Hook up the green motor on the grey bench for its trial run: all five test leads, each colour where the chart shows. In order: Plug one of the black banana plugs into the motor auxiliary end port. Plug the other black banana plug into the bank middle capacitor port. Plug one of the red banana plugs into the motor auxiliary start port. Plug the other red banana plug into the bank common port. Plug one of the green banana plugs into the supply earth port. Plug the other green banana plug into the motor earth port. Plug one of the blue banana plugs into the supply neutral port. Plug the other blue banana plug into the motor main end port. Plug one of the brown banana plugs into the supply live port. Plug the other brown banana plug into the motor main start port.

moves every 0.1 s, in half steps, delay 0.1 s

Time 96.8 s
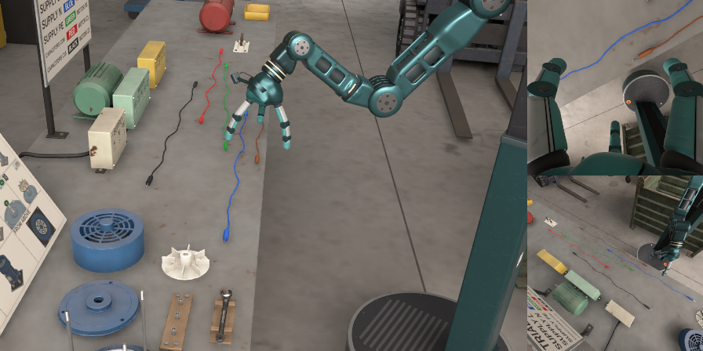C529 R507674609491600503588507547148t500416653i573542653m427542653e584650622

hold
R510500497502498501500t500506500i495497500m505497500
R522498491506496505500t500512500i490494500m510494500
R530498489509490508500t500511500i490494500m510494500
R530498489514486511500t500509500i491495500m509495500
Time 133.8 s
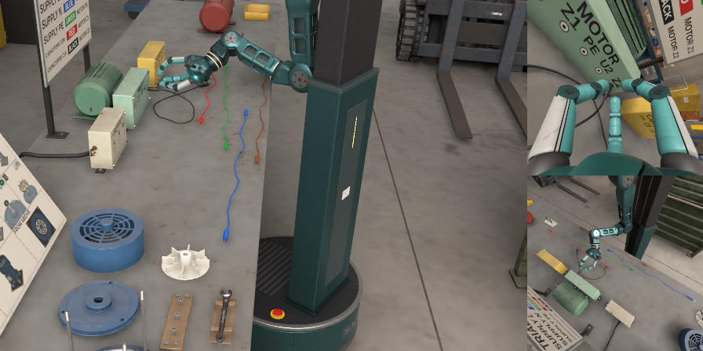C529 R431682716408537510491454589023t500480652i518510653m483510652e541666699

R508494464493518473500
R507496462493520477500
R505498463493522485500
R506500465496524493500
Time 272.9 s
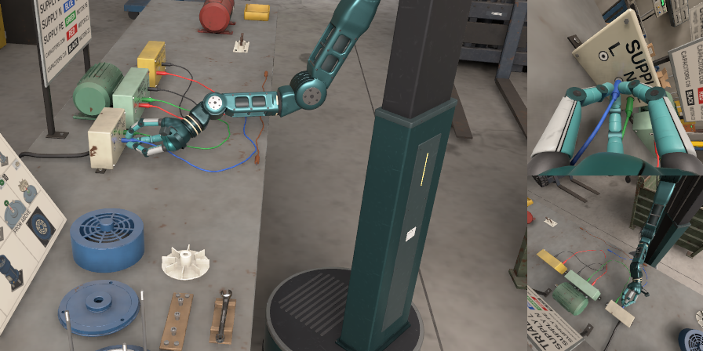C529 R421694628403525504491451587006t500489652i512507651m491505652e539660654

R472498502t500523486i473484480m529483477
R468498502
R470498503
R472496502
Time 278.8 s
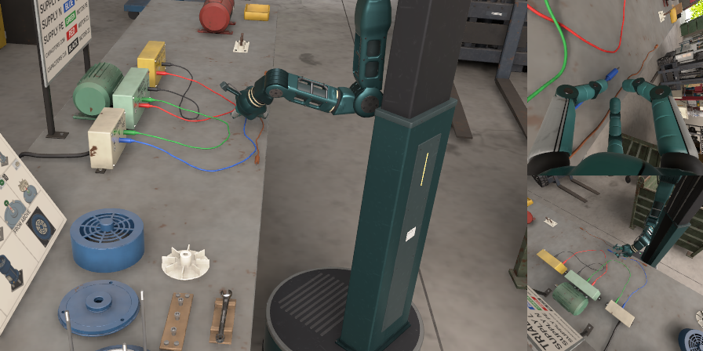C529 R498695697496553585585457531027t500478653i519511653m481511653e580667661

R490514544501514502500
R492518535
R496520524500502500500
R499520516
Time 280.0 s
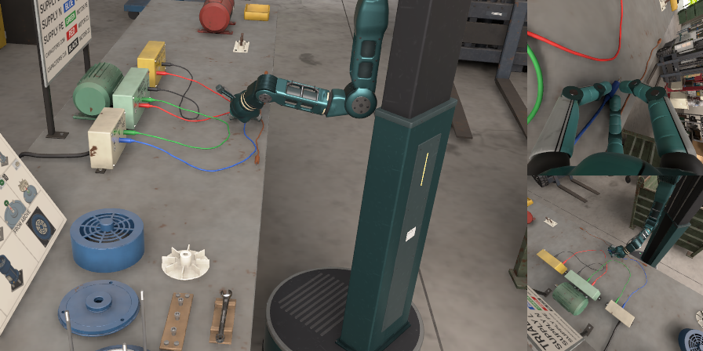C529 R497702706501553585587458525014t500485652i513508653m487508652e577668660

Rt500510495i487492492m513492492
Rt500510495i489494493
Rt500511495m513492492
Ri496498498
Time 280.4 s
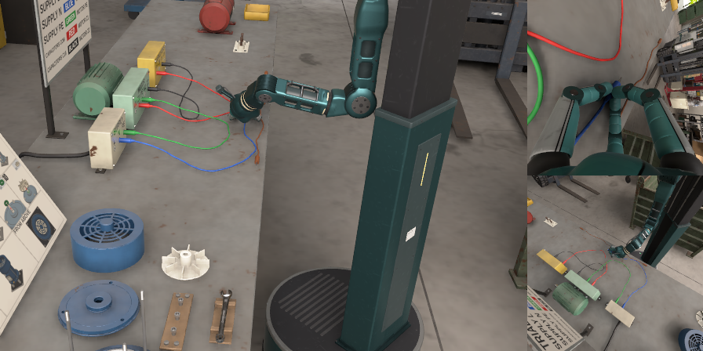C529 R497702706501553585587458525003t500487652i503502647m488507651e577668660

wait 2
R496490502
R489474501
R481462502500492500500t500509496i499499499m511493494
R477458502500482500500t500507497i501500501m509495496
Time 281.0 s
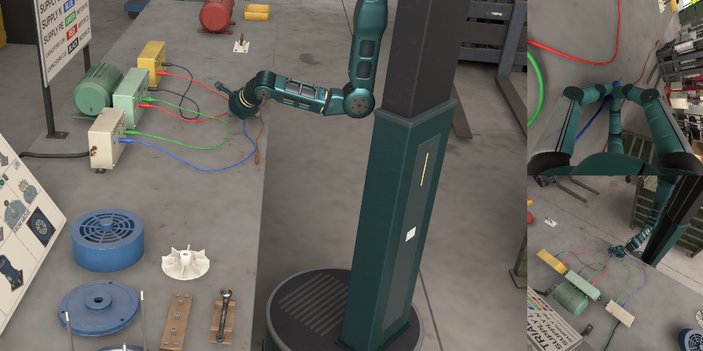C529 R494697706499553585586458527003t500486652i503501647m488507651e575668660

R475458503497474499500
R470462503495470498500
R464466504493466499500i500500499m509494495
R460470504493464499500
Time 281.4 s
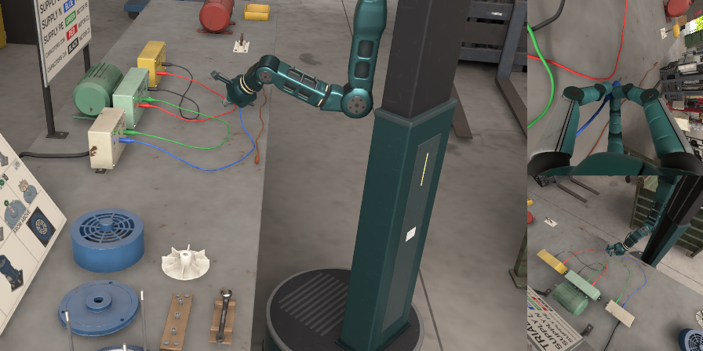C529 R488690707484555582579458544004t500486652i503502648m488507652e575668660

R454476506492464497500
R452482507491464495500t500504498i503502502m505496497
R451488508491464495500t500505498m506496497
R450494506492464497500i502501502m506496497
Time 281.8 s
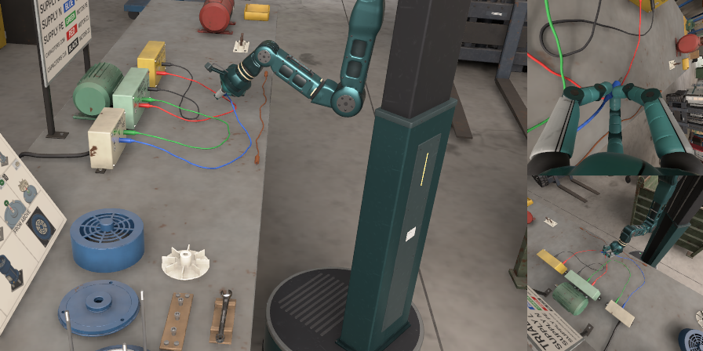C529 R476685708462562569560460569006t500486652i505503648m488507652e567668662

R448498507494462496500m506496497
R449500509496462497500i501500500m505496497
R449504509499464498500i500500499m506496497
R451506508501464502500i501500500m505496497
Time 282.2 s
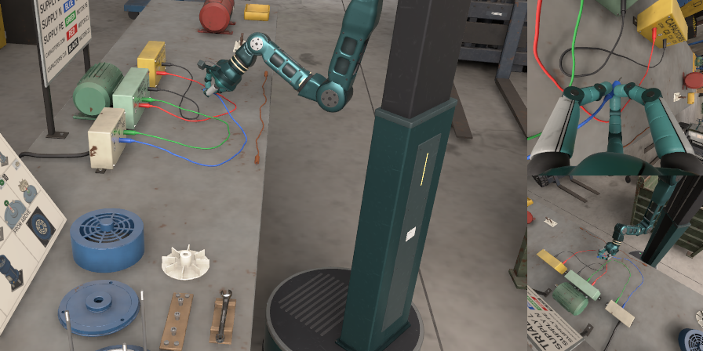C529 R466685709447564556541461583007t500486652i506503649m488507652e560667666

R451504508502464504500m505496497
R451504508503464505500t500505498
R450506506503464507500m505496497
R450508506503464507500
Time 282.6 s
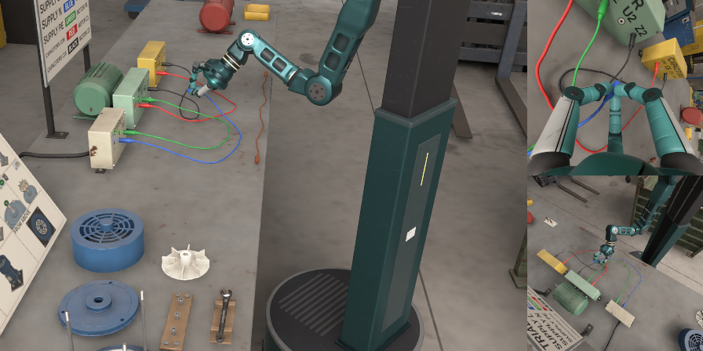C529 R454686710432561540518461590007t500486652i506504649m488507652e552664672

R450508506504464509500
R449508509504464509500
R451510508503464507500
R452510507501466506500t500506497i499499499m507495496
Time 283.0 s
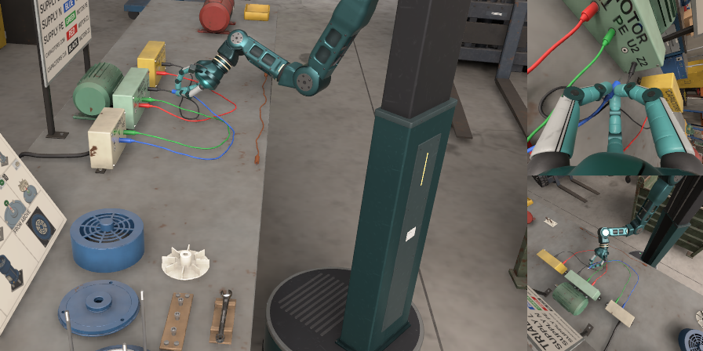C529 R441688711419555519493458590007t500486652i506504649m487507652e541659681

R458510504500470504500t500505497i499500500m506496497
R462508504501476502500m506496497
R467506505500484500500t500504498i501500501m505496498
R472506502500492500500t500505498i499500500m506496497
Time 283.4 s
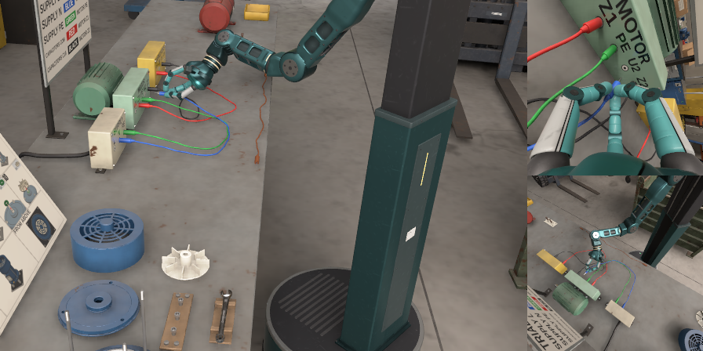C529 R432690712415553503477458588007t500486652i506503649m487507652e532652688

R484504499500496500500t500504498i501500500m505496497
R495502498
hold
hold
R494500501
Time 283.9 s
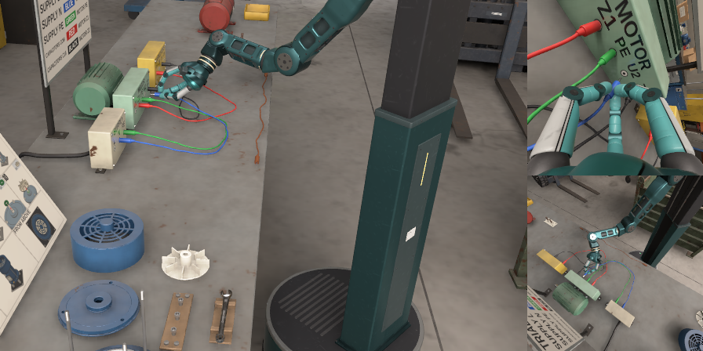C529 R430691712415553502475458587007t500486652i506504649m488507652e529650689

R487502501
R485502501
R487500501
R489498501
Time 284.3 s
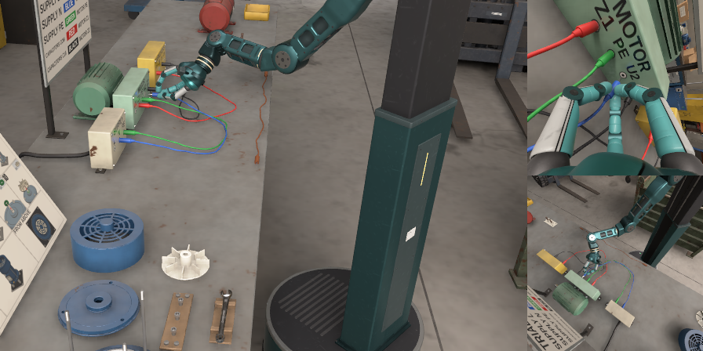C529 R428691712415553502475458587007t500486652i506504649m488507652e527648690

R491500500
R493502499
R494500501
R494498501
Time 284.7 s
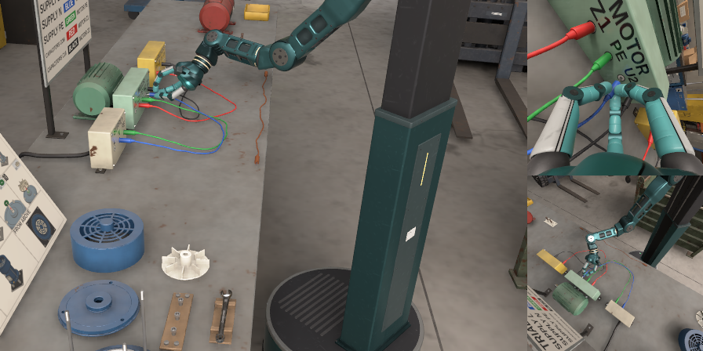C529 R426691712415553502475458587007t500486652i506504649m488507652e525646691

R494498501
R493500499t500506497i498499499m506496497
R491500500t500507497i497498498m508495496
R491500500t500508496i495497497m510494495
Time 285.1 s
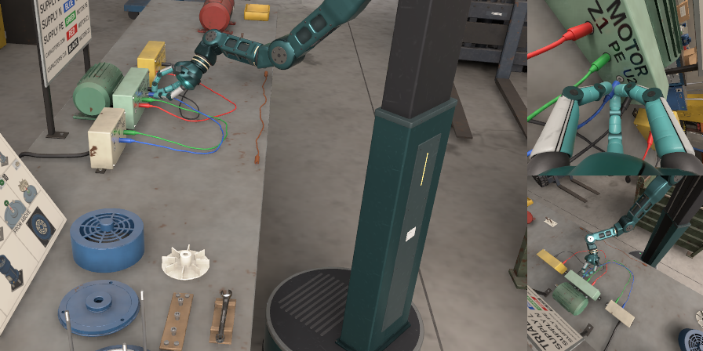C529 R425691712415553502475458587006t500486651i506503649m488507652e524646691

R489500501t500509496i495497497m511493494
R489500501t500510495i495497497m513492493
R489500501t500511495i495497497m514491492
R491500500m514491492
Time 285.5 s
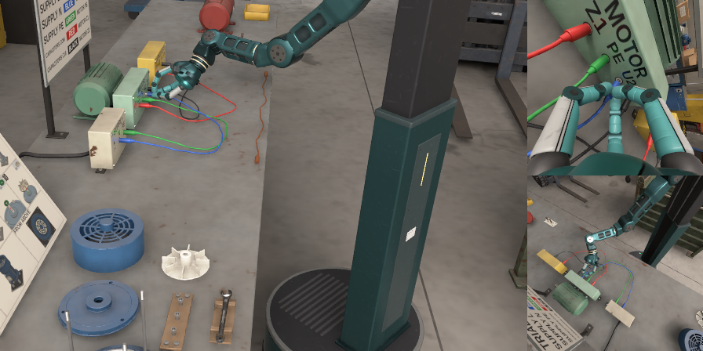C529 R424691712415553502475458587003t500487651i503501647m488507651e523645691

Rt500509496i497498498m511493494
R492500502t500503498i499499499m504498498
Rt500499500i501500500m499500500
Rt500499500i502501500m499501500
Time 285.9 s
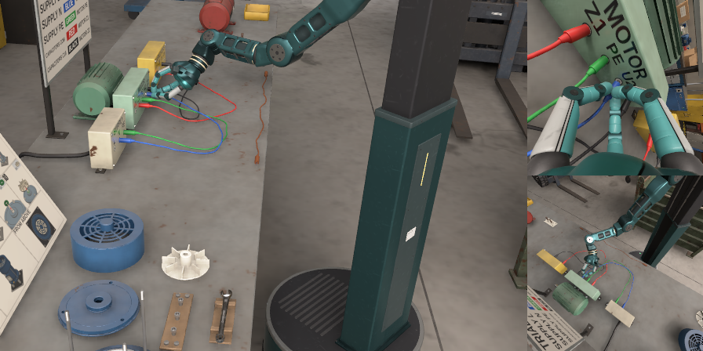C529 R423691712415553502475458587004t500486651i502501646m488507652e523644692

Rt500498500i503502501m498501500
Rt500498500m498501500
hold
hold
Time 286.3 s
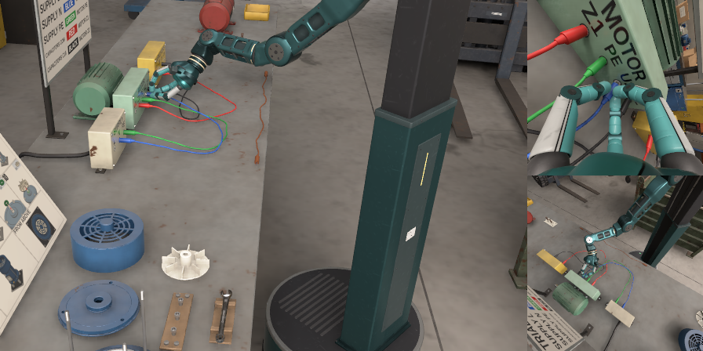C529 R422691712415553502475458587009t500483652i505503647m485508652e522644692

hold
R504504500500500509500
R509508500500500520500
R511512499501500526500
R506510499501500530500
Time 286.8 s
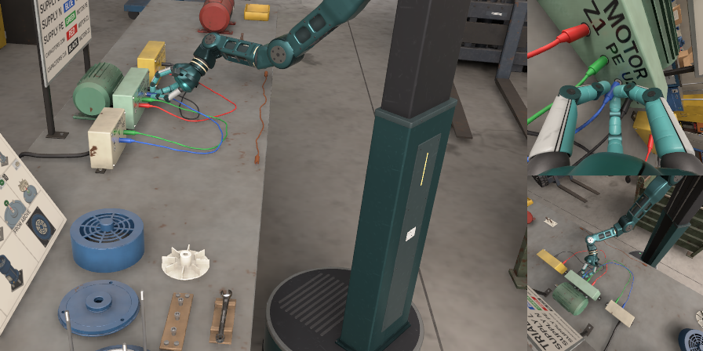C529 R423692712412547502479456587010t500483652i505503647m485509652e525646691

R506512499501502530500
R504514500502502528500i500500499
R504510500501502517500
Ri498499498
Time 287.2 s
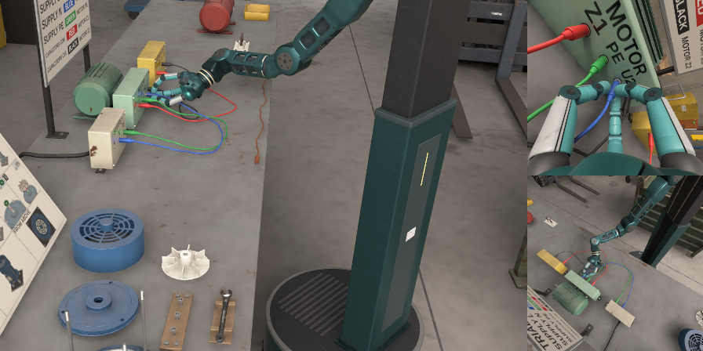C529 R424693712404526503490451587011t500483652i507504648m485508652e530650690

Ri497498498
R500504500i496498498
Rt500500499i496498497
Ri495497497
Rt500501501i506503504m501500501
Ri507504505m503498501
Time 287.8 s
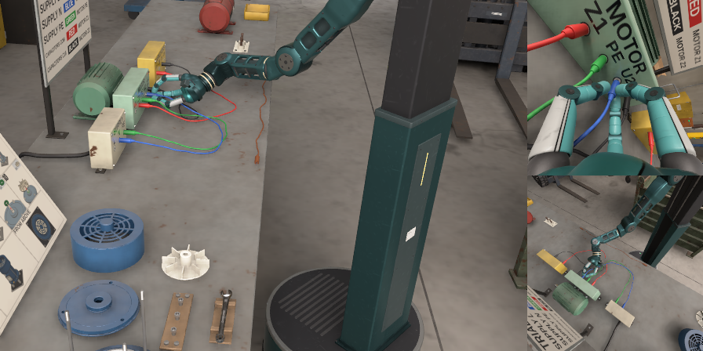C529 R424693712403524504492451587012t500483651i508505648m485508652e530650690

Rt500502501i507504504
Rt500504500m504498500
Rt500505500m505497500
Rt500499500
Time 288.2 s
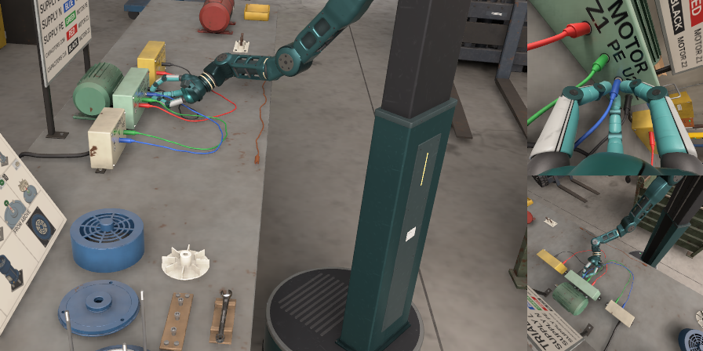C529 R424694712403524504491451587013t500485652i515509652m489507653e530650690

Rt500505498i493496497m507496496
Rt500515492i481489489m518489487
Rt500519490i478487486m522488484
hold
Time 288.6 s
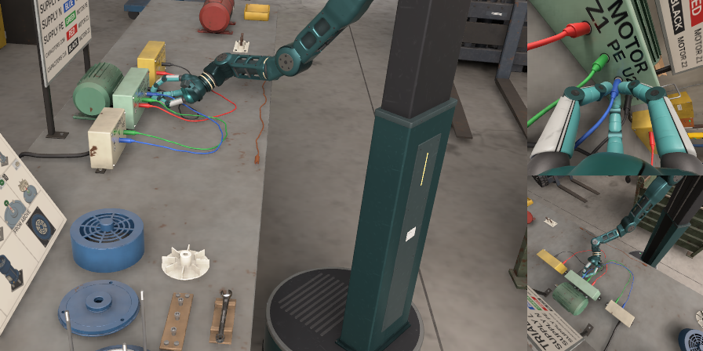C529 R424694712403524504491451587007t500487652i511507651m492505652e530650690

Ri481489488
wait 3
R497500499
R493498499
R489498501t500518490i480488487m521488485
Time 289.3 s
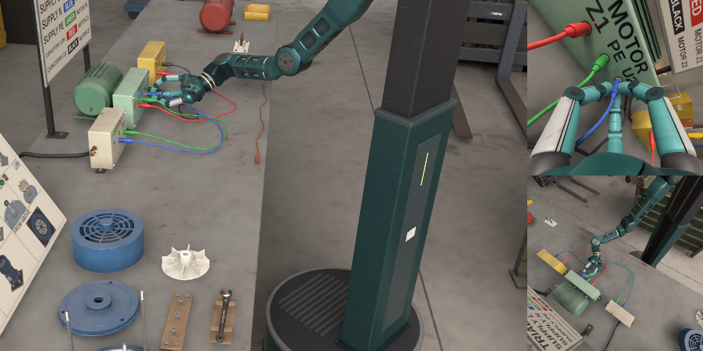C529 R424694712403524504491451587006t500487652i511507651m492504651e530650690

R483498501t500521488i477487484m524486482
R478498499t500523486i475485481m526485479
R474498501500500500500t500524486i474485481m527484478
R471498500i474485481
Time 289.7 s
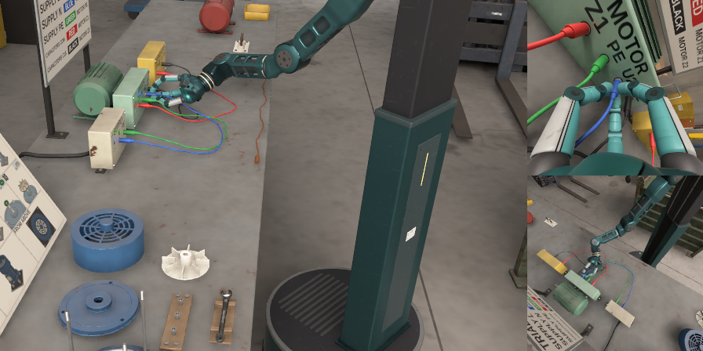C529 R423694712403524503491452587006t500487652i511506650m493504651e528649691

R469498499
R470496501
hold
R471498500
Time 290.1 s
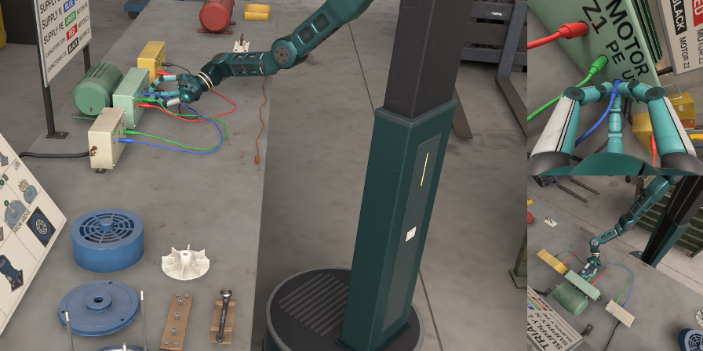C529 R422694712403525503490452587006t500487652i511506650m492504651e526646692

R481498498
R493498499
R499498498
R504498498
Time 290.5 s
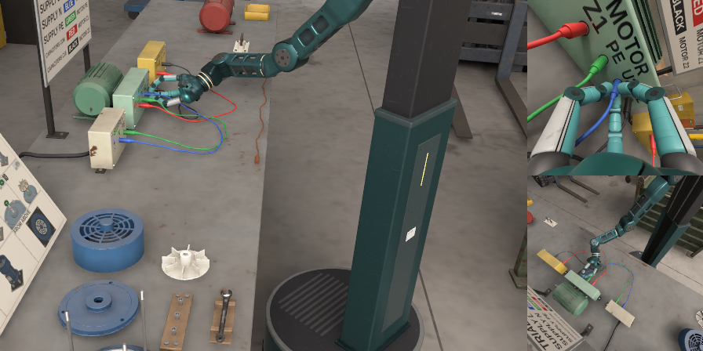C529 R423694712403524503491451587006t500487652i511506650m493504651e527648691

hold
hold
R499498498t500523486m526485478
R497498499t500516490i481489487m519489485
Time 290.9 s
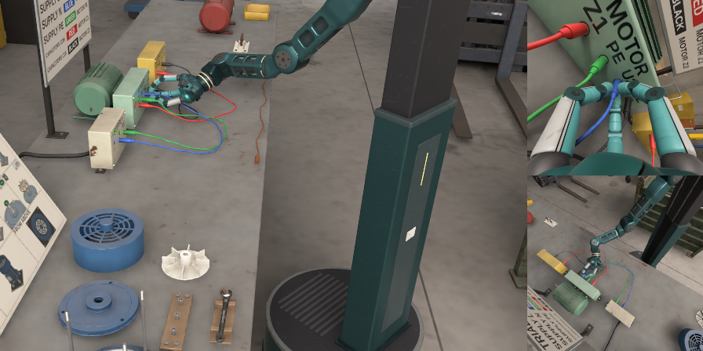C529 R423694712403524503491451587006t500487652i511506650m492504651e528649690

Rt500502497i495497497m503499496
Rt500493500i506504502m491505501
R499494498t500492501i508505502m489506501
R502490499t500492501i509505502m488507502
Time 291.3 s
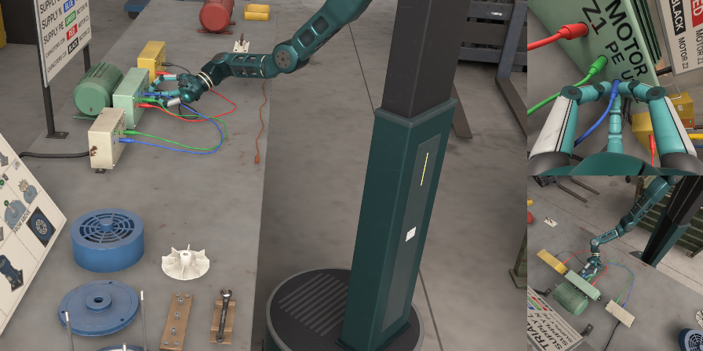C529 R422693712403524503491451587013t500483651i513507651m489507651e528649691

R506484499t500494501i505503501m491505501
R511478499t500499500i500500501m497502501
R519472498t500505499i494496498m506496498
R527466496t500512496i487493494m514492494
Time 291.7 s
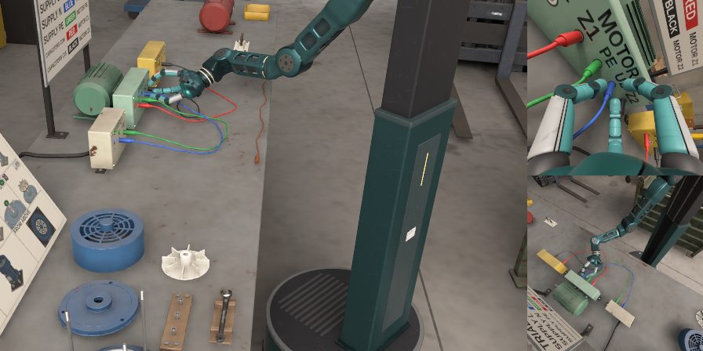C529 R425688712403525503491451587026t500479652i518510652m481511652e532652688

R540464486501496497500t500516493i482489489m520488489
R551466472502490495500t500497501i503502502m497502502
R561476456503488488500
R567486446503486483500t500491504
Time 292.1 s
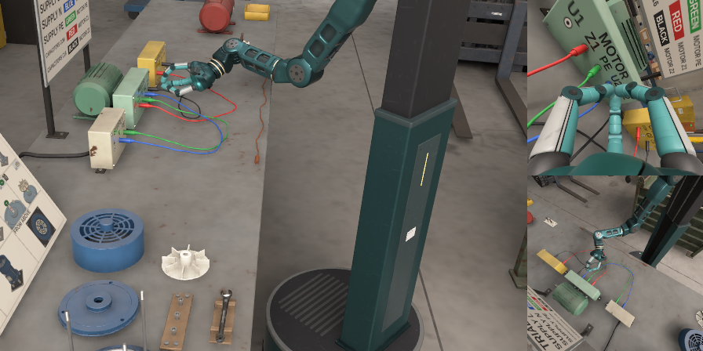C529 R436681706405530499483451586014t500483651i513507650m487507650e541658683

R569492439502484481500
R569498435503484483500
R570502434504484489500
R570502434503484496500
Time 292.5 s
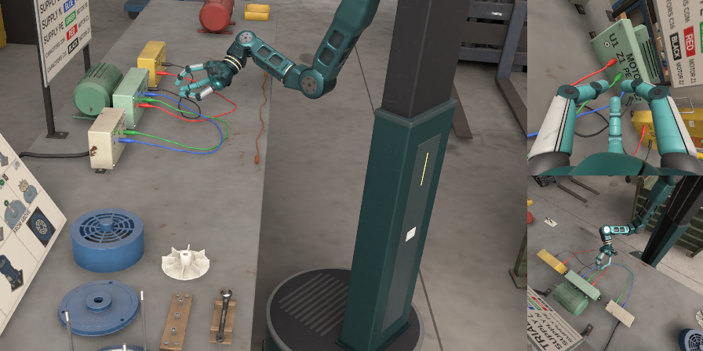C529 R451681692410541489468451581022t500480652i516509652m483510652e551663676

R570502434501484506500
R569502435499484512500
R563502442501486511500
R554502450500488509500
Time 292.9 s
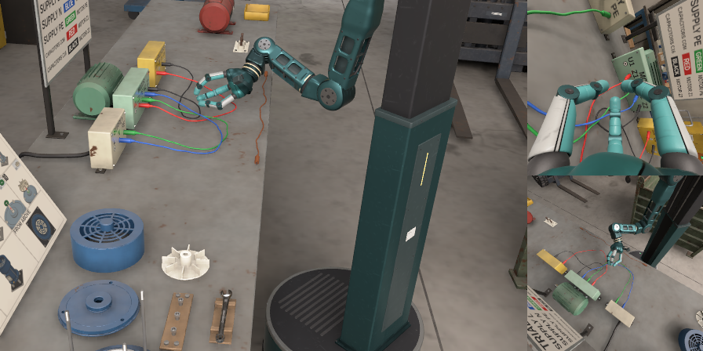C529 R465681679409537480463449578022t500480652i516510652m483510652e561667668

R543502460500490504500
R534502469500492500500
R517500481
R506500493
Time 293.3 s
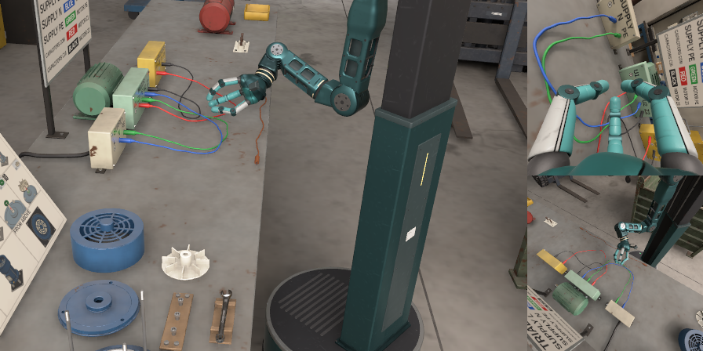C529 R474681671410535475459448575022t500480652i516510652m483510652e571668662

hold
hold
B501500496
B502500483
B505500466
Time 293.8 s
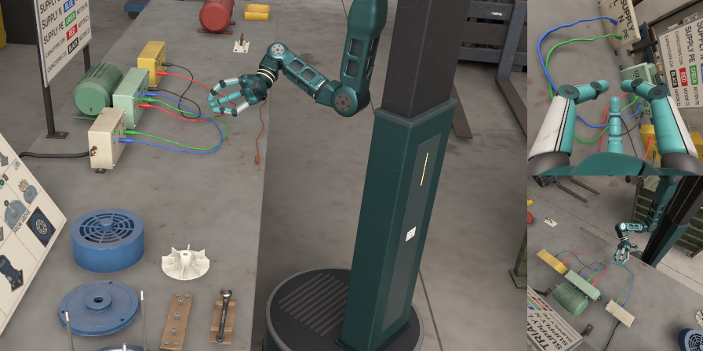C529 R474681671410535475460448575022t500480652i516510652m483510652e571668662

R499500503 B507500450
B509500440
R500500504 B510499436
B509499438
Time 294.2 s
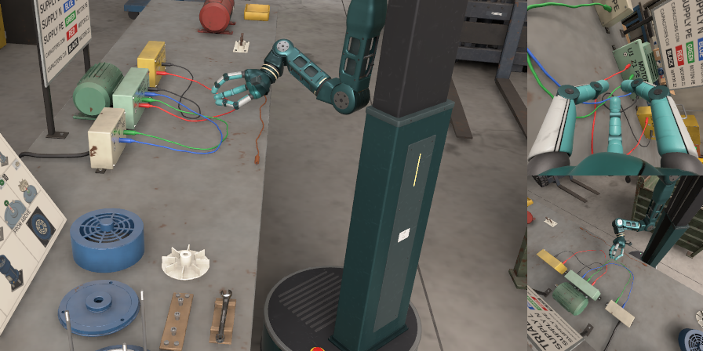C529 R477681691407535490472448581022t500480652i516510652m483510652e571668668

B508500445
B506500457
R500500497 B504500472
B503500489
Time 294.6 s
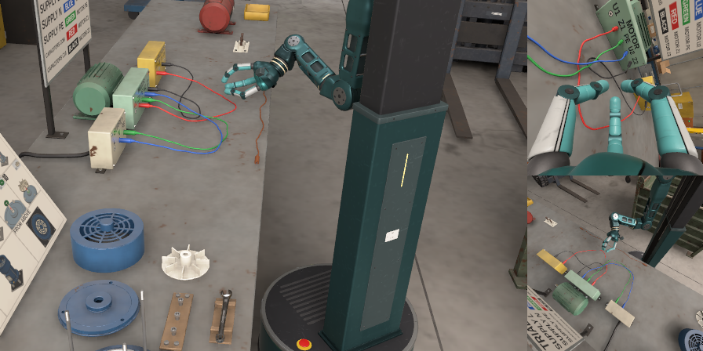C529 R483681709406535503484448584022t500480652i516510652m483510652e572668671

B509500503
R499500499 B521500512
B535501518
B546501523
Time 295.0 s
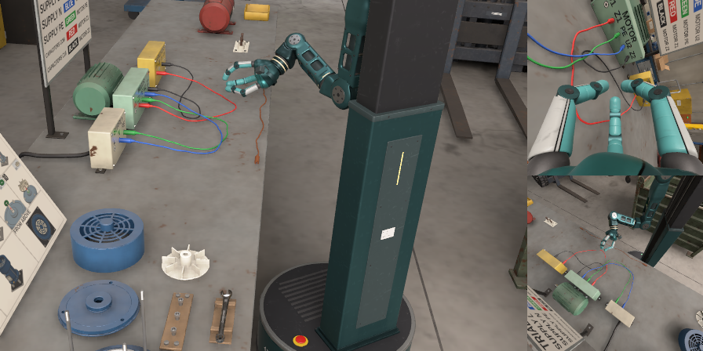C529 R480681714406534504484448584022t500480652i516510652m483510652e568668679

R494504508 B555501525
B559501527
R499500498 B560502529
B557502528
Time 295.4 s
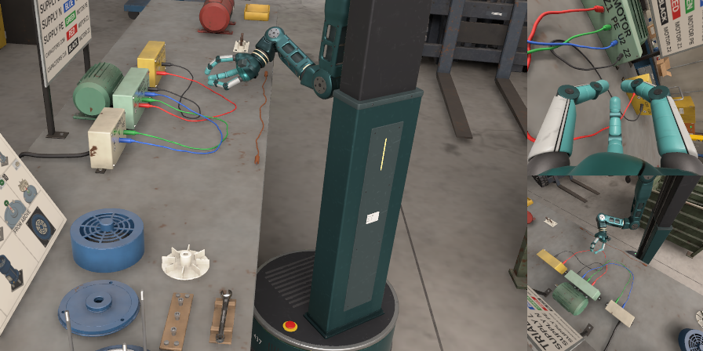C529 R465681726406535497478448583022t500480652i516510652m483510652e557668694

B550501523
B539501517
R503498498 B527500513
R505496497501500502500 B514500506
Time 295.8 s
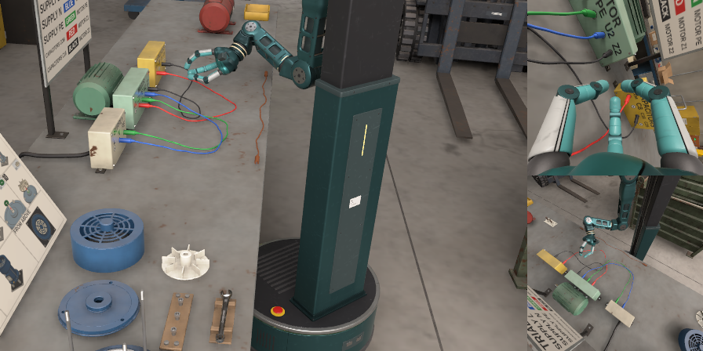C529 R447682737407535489471449581022t500480652i516510652m483510652e542668713

R505496494
hold
hold
hold
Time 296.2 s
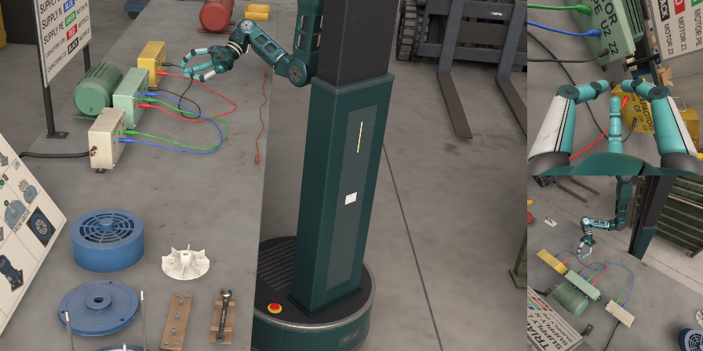C529 R446681737407534489471448580022t500480652i516510652m483510652e541668714

hold
R507500486500496500500
R520500465501494497500
R529500447502488496500
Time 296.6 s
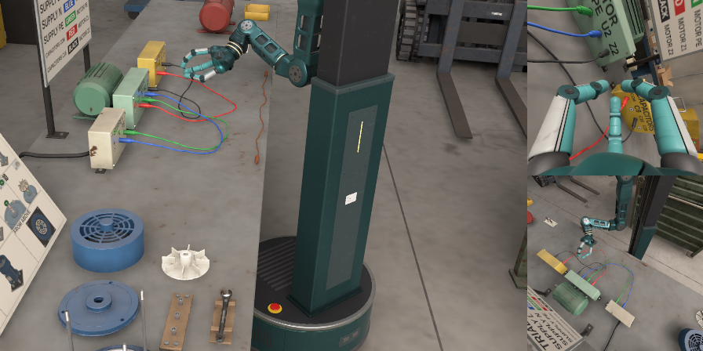C529 R447681735407535487470448580022t500480652i516510652m483510652e543668712

R534500433504482495500
R538500424504478492500
R544500415503476491500
R548500410504474492500
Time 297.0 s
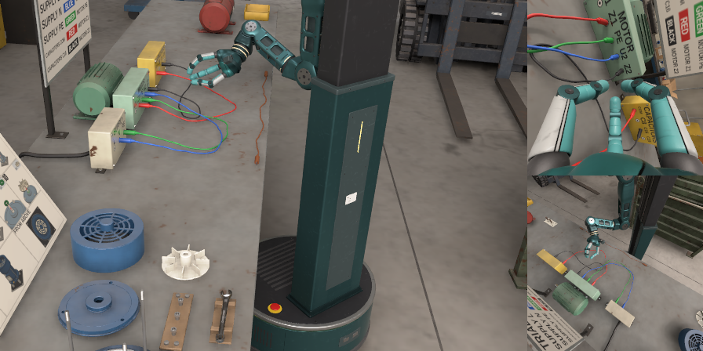C529 R455681719411540476457448573022t500480652i516510652m483510652e550667706

R548500407504472492500
R547500405503472491500
R547500405503472491500
R547500408504472492500
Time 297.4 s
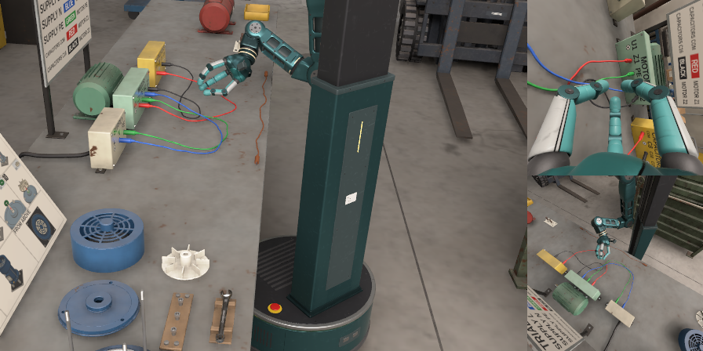C529 R466682698421547461440449561022t500480652i516510652m483510652e559666705

R548500410504474492500
R552500409503472491500
R557500413503472491500
R567500421502472492500
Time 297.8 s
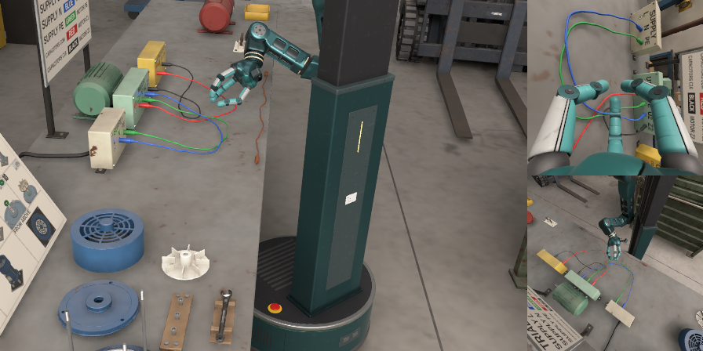C529 R476682680432552449427451548022t500480652i516510652m483510652e564665709

R577500431502472492500
R586502442503474491500
R591502448503474491500
R591504453503472491500
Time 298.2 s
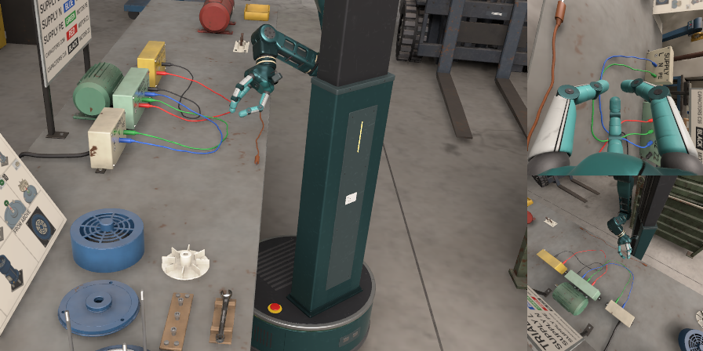C529 R496682663449559438415456528022t500480652i516510652m483510652e571662721

R585508454504474492500
R570520457503476493500
R549530462501480494500
R526534470501486494500
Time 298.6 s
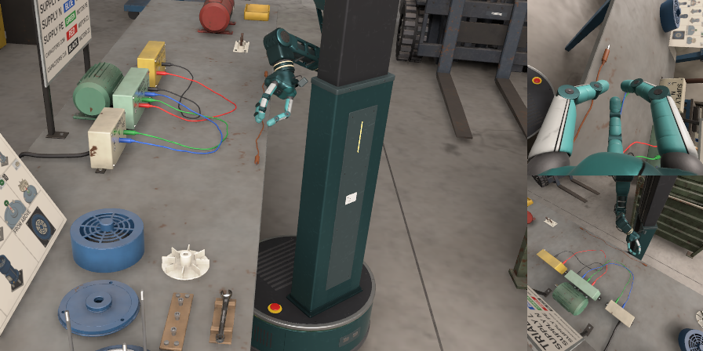C529 R513686653464563432409460511022t500480652i516510652m483510652e568661732

R508532480
R500520490501496497500
hold
hold
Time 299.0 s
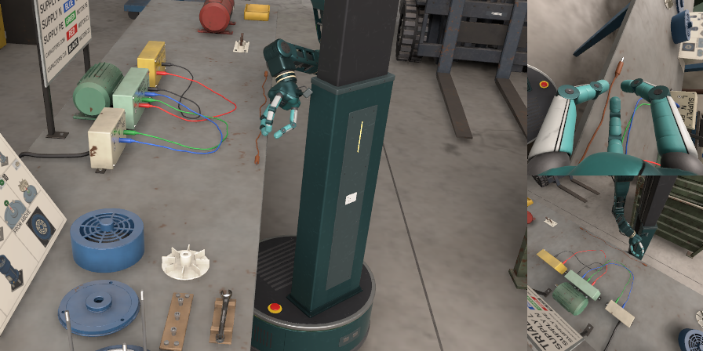C529 R516691649469565430408462506022t500480652i516510652m483510652e566662732

R500500500
R499500498t500497500i503502500m498501500
R494504492498494501500
R489506483494488502500t500498500m498501500
